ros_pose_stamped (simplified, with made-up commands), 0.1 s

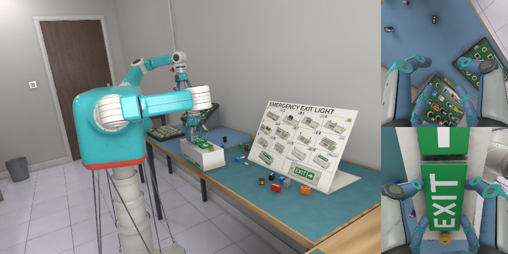R 379 85 103, 1 1 -100, -85 53 -1, 79, tips 0 -47 123, 45 0 123, 0 45 123, -46 0 123. L 372 392 308, -1 0 -100, -93 -37 1, 55, tips 0 35 123, 35 0 123, 0 -34 123, -35 0 123. Base. Camera 190 -1153 486, 13 96 -25, 98 -16 -11
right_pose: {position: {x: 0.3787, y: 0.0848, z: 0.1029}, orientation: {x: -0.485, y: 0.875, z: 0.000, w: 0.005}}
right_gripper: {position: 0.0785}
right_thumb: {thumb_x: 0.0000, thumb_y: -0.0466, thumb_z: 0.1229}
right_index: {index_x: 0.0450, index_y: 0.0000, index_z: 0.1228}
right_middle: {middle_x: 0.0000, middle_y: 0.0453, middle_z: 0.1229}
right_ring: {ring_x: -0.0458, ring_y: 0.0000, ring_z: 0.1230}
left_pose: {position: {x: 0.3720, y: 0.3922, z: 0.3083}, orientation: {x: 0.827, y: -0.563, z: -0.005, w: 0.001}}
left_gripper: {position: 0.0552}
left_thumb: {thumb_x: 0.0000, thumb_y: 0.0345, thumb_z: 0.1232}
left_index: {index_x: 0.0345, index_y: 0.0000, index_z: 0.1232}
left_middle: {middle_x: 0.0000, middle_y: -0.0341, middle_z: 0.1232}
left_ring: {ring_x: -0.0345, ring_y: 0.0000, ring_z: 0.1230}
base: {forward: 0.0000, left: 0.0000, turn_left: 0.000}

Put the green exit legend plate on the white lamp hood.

right_pose: {position: {x: 0.3786, y: 0.0855, z: 0.0986}, orientation: {x: -0.485, y: 0.875, z: 0.000, w: 0.005}}
right_gripper: {position: 0.0636}
right_thumb: {thumb_x: 0.0000, thumb_y: -0.0388, thumb_z: 0.1221}
right_index: {index_x: 0.0311, index_y: 0.0000, index_z: 0.1209}
right_middle: {middle_x: -0.0010, middle_y: 0.0314, middle_z: 0.1209}
right_ring: {ring_x: -0.0322, ring_y: 0.0000, ring_z: 0.1210}
left_gripper: {position: 0.0551}
left_thumb: {thumb_x: 0.0000, thumb_y: 0.0349, thumb_z: 0.1233}
left_index: {index_x: 0.0339, index_y: 0.0000, index_z: 0.1233}
left_middle: {middle_x: 0.0000, middle_y: -0.0339, middle_z: 0.1235}
left_ring: {ring_x: -0.0348, ring_y: 0.0000, ring_z: 0.1229}
